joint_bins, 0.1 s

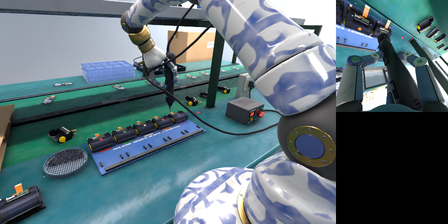R joints 8 47 6 64 -36 83 96, 591 -174 188, -21 -51 -84, 6 -86 51, 35, tips 0 -30 145, 20 12 149, -22 9 149. Torso joints 478. Base. Camera 41 283 399, 69 -57 -44, -63 -78 3

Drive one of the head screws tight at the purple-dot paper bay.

128 128 128 128 128 128 128 32 128 131 126 126 126 124 131 126 124 128 128 128 128
